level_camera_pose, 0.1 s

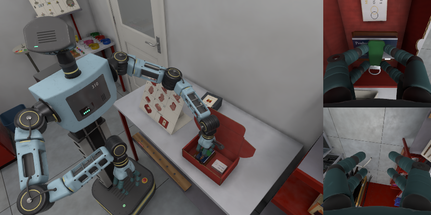R -211 825 370, 7 96 -27, 70 15 70, 40, tips 18 -28 131, 19 28 131, -19 28 131, -19 -28 131. L 155 912 583, -1 100 1, -72 0 -70, 24, tips 18 18 130, 19 -22 130, -19 -22 130, -19 13 130. Base. Camera 991, -6 70 71, 100 8 0
R447706342507596473570515570040t500500500i500500500m500500500r500500500 L539728396499600501428500430024t500500500i500500500m500500500r500500500 B500500500

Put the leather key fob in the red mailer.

Ri500500501 L539734396500600500429500430009t500490497i500520492m500514496r500487495
